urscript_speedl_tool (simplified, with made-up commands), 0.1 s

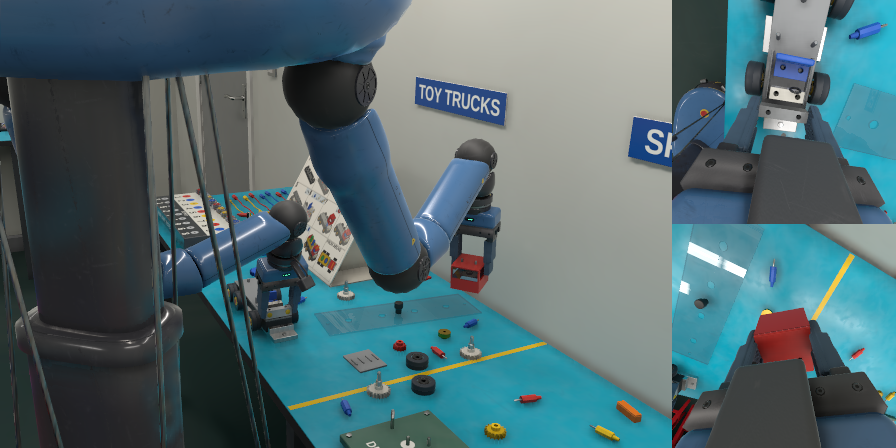R 281 500 1285, 5 100 7, 87 -1 -49, 57. L -115 608 1303, -12 95 28, 91 0 41, 57. Base. Camera 668, 0 31 95, 100 -1 0

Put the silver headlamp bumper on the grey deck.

right: speedl(in_tool([0.000, 0.000, 0.000, 0.00, 0.00, 0.00]), a=5)
right: rq_move(128)
left: speedl(in_tool([0.000, 0.000, 0.000, 0.00, 0.00, 0.00]), a=5)
left: rq_move(59)
set_base([0.000, 0.000, 0.00])
